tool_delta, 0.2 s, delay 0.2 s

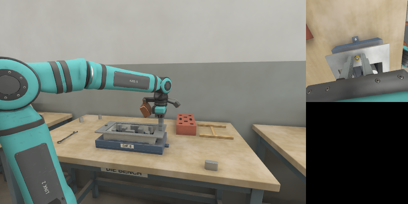R 39 302 745, 0 100 0, -19 0 -98, 22. Camera 408, 0 21 98, 100 1 0

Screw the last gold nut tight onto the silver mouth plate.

R500501500500500491496
